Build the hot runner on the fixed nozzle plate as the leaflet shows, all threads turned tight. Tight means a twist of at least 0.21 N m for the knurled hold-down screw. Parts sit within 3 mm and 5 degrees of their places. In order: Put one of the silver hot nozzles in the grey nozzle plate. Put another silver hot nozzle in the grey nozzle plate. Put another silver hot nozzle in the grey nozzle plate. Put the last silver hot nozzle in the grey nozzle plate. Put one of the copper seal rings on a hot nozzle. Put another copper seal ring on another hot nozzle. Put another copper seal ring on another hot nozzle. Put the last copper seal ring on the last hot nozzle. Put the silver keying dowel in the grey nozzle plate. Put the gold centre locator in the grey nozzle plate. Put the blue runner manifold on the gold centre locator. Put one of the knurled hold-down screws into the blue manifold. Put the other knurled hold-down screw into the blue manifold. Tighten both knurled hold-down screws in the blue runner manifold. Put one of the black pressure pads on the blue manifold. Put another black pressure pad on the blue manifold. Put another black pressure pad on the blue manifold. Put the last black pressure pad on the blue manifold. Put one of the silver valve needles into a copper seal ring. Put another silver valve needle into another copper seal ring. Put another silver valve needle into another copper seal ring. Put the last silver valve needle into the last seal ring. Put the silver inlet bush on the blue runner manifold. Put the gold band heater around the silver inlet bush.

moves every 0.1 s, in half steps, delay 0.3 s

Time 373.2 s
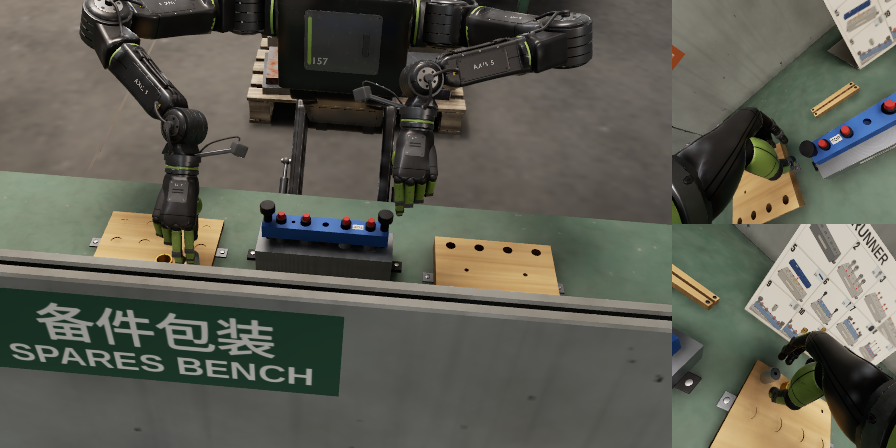C542 R440746502500600499492499400045t515517625i524576625m506577626r490540566l478539559e394678584 L538722509499600499508501600011t515472624i515435625m507456574r490460566l478461559e610667562

L611498493e556530560
L611498493501500499500e547528560
L611500493
L605504492
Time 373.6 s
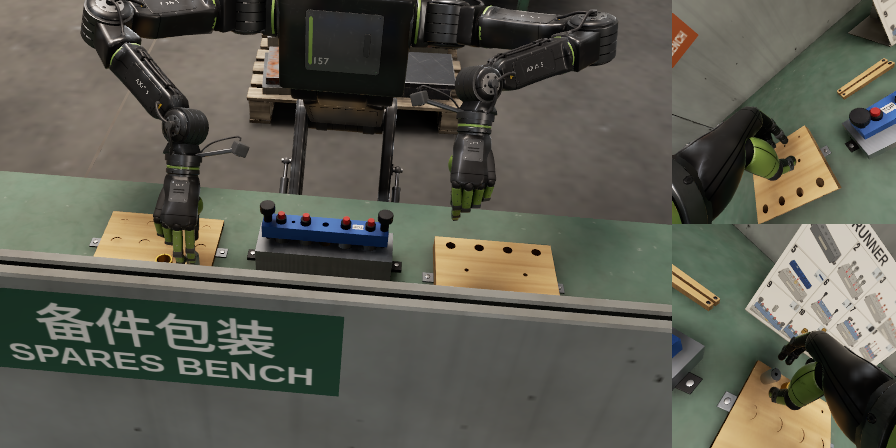C542 R440746502500600499492499400045t515517625i524576625m506577626r490540566l478539559e395678584 L563722507499600499508501600011t515472624i515435625m507456574r490460566l478461559e627673575

L580526496
L551548497500500497500
L524546500
L506532500
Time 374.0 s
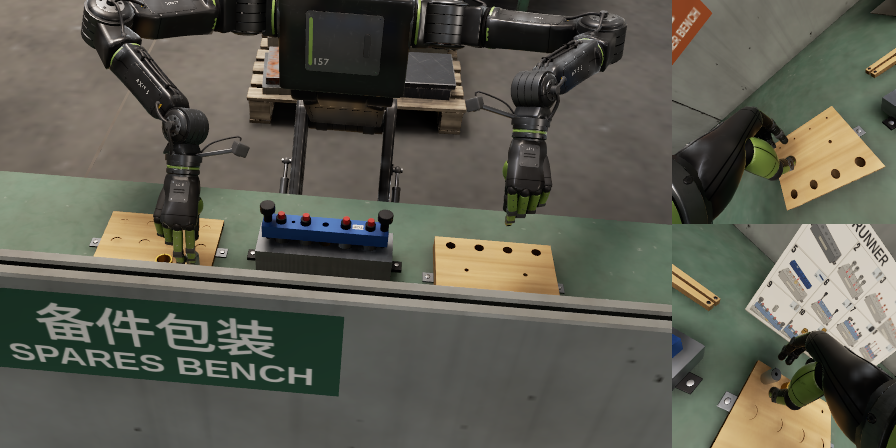C542 R440746502500600499492499400045t515517625i524576625m506577626r490540566l478539559e395678584 L586724505499600500509500600011t514472624i515435625m507456574r490460566l478461559e636680588

L499516501
hold
hold
hold
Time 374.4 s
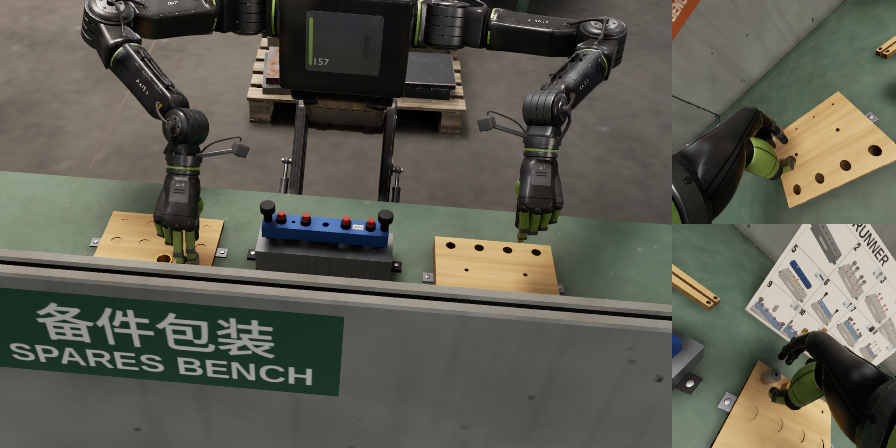C542 R440746502500600499492499400045t515517625i524576625m506577626r490540566l478539559e395678584 L591733504500600500509499600011t514472624i515435625m507456574r490460566l478461559e638684591

hold
L497498503
L494496502
hold
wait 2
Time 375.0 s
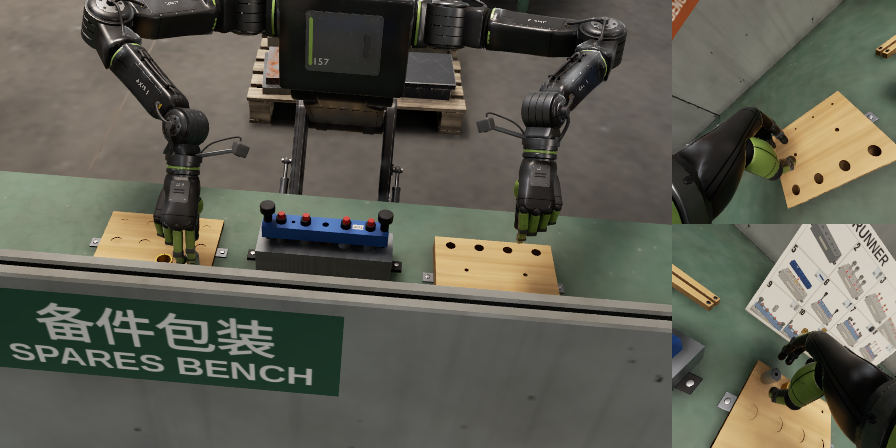C542 R440746502500600499492499400045t515517625i524576625m506577626r490540566l478539559e395678584 L591733505500600500509500600011t514472624i515435625m507456574r490460566l478461559e638684591

R500506503t500506500i500495500m500495500
R500514500
R500520500t500506500i500495500m500495500
R499522501t500505500i500495500m500495500
R500520503t500504500i500495500m500495500
